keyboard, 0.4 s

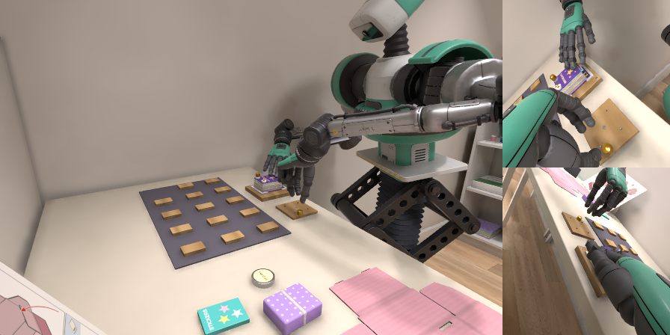R 110 362 978, -6 96 -28, -19 -28 -94, 28, tips 55 104 74, 26 140 101, 4 154 101, -18 145 97, -40 124 84. L 124 305 714, -1 100 3, 32 3 -95, 28, tips 15 -26 124, 24 -68 125, 6 -68 125, -10 -40 66, -22 -39 60. Base. Camera 362, 0 31 95, 100 1 0

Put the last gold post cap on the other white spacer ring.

R> x15 L> d2 f10 s4
